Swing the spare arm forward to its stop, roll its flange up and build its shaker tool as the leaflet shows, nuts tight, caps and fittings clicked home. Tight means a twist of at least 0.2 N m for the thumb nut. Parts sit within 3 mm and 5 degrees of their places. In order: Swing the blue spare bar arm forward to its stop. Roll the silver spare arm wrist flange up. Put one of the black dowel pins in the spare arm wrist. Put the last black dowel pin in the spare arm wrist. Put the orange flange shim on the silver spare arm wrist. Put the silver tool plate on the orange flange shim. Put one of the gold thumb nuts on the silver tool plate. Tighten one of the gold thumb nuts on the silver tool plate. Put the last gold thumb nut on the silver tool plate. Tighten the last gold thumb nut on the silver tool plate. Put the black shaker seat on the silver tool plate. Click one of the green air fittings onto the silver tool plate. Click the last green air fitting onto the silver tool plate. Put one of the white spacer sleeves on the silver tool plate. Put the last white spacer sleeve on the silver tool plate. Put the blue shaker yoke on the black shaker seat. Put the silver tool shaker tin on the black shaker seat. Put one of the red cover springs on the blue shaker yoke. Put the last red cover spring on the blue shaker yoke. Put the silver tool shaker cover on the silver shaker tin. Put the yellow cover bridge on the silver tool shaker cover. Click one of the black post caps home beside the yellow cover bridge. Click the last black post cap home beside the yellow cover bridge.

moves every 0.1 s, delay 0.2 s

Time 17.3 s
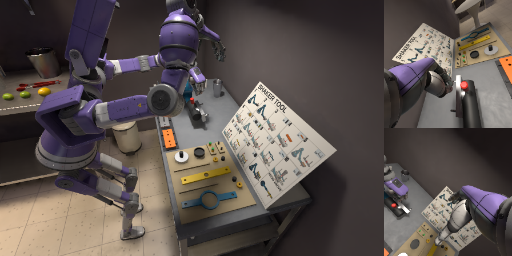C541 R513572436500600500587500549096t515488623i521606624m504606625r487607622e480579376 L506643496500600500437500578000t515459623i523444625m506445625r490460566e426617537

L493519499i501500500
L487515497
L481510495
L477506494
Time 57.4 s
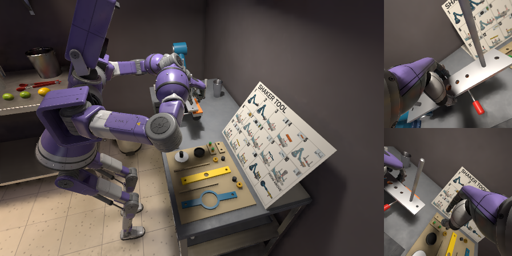C541 R503621441500600500591500541011t515529624i515565625m506543574r490540566e479595358 L497646495499600500403499475050t515486625i524421625m507421626r490457556e421623537

L509512496
hold
hold
hold
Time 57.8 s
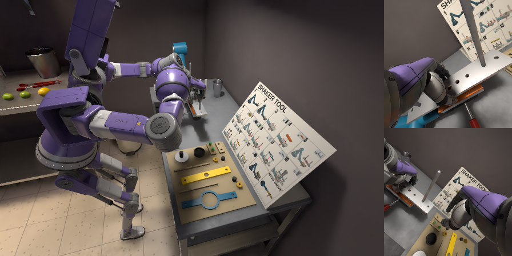C541 R503621441500600500591500541011t515529624i515565625m506543574r490540566e479595358 L503651492500600500403499475050t516486625i524421625m507421626r490457556e425625534

L500501500501500500500
L500503500502499500500
L500505500
L500506500
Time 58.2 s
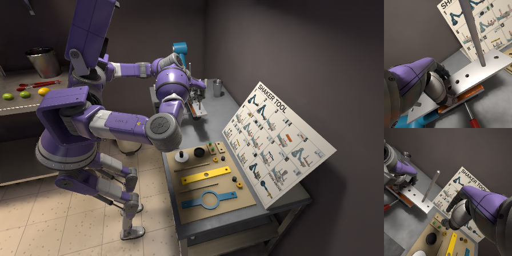C541 R503621441500600500591500541011t515529624i515565625m506543574r490540566e479595358 L503652493500600501403500475050t516486625i524421625m507421626r490457556e425625534

L500506500
L500506500
hold
L499500500
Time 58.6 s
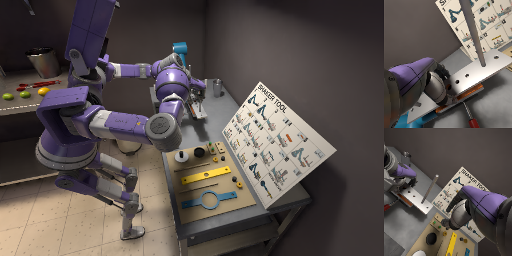C541 R503621441500600500591500541011t515529624i515565625m506543574r490540566e479595358 L503655493500600501403500474050t516486625i524421625m507421626r490457556e424627534

hold
hold
L500502500
L500507500
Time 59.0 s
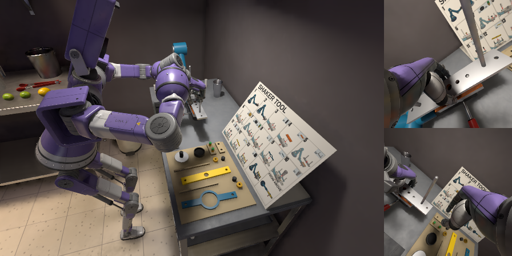C541 R503621441500600500591500541011t515529624i515565625m506543574r490540566e479595358 L503655493500600501403500474050t516486625i524421625m507421626r490457556e424627534

L500509500
L500508500
hold
hold
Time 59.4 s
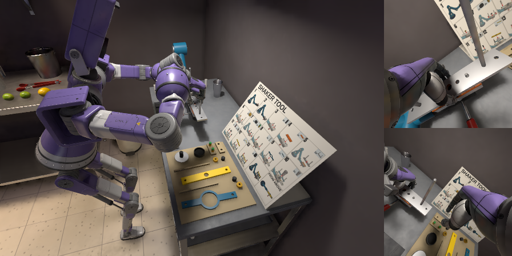C541 R503621441500600500591500541011t515529624i515565625m506543574r490540566e479595358 L503659493500600501403500474050t516486625i524421625m507421626r490457556e423629534

hold
L500501500t502472494i498514498m499515496
Lt501490499i499505500m500505499
Lt500501500i500499500m500499500
Lt500501500i500499500m500499500
Lt500501500i500498500m500498500
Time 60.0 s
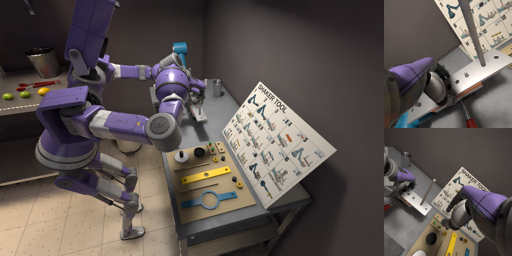C541 R503621441500600500591500541011t515529624i515565625m506543574r490540566e479595358 L503659493500600501403500474052t516487625i524420626m507420626r490457556e423629533

Lt500501500i500498500m500498500
Lt500506500i500494500m500495500r500501502
Lt500510500i500490500m500490500r500501505
Lm499492500r500501505
Lt500504500i500496500r500501506
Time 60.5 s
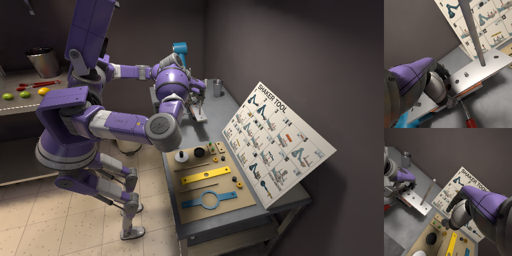C541 R503621441500600500591500541011t515529624i515565625m506543574r490540566e479595358 L503660493500600501403500474065t516493625i524414626m507414626r490458558e423629533

Lr500501505
Lr500501504
Li499500500
hold
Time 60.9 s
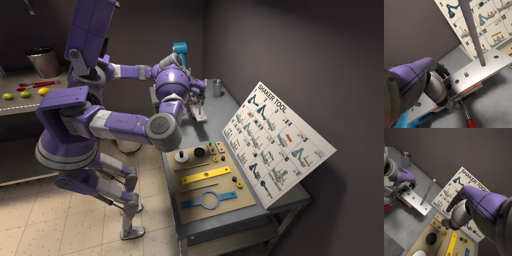C541 R503621441500600500591500541011t515529624i515565625m506543574r490540566e479595358 L503660493500600501403500474073t515498625i524409626m506410626r490459565e423629533

Lr500500501
Lt500499500
L499499499
L495495497500501500500
L492490495500502500500
L491488495
L492489495500501500500
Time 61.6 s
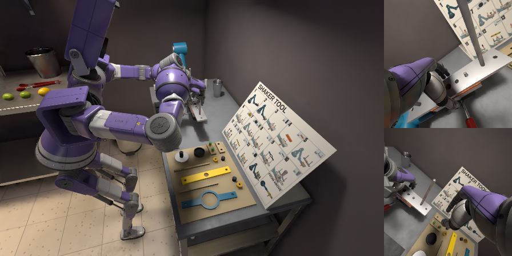C541 R503621441500600500591500541011t515529624i515565625m506543574r490540566e479595358 L502658492500600501403500475073t515497625i523409626m506410626r490459566e423629534

L495494497
hold
hold
hold
